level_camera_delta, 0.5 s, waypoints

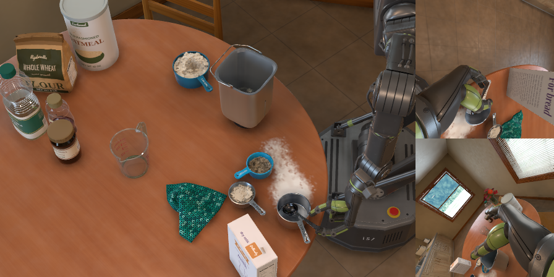R 113 1155 1640, -26 19 -95, -96 6 28, 96, tips 15 -12 123, 21 106 124, 4 106 125, -13 107 122, -28 104 102. L 200 1633 903, -92 38 -6, -35 -78 52, 35, tips 12 -20 124, 22 -70 125, 4 -70 125, -10 -43 56, -22 -42 50. Camera 1734, -5 81 59, 100 6 0

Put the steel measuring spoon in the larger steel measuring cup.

R500500500500500500500 L513501500500500500502t500499500i500497500m500496500r500500500l500500500
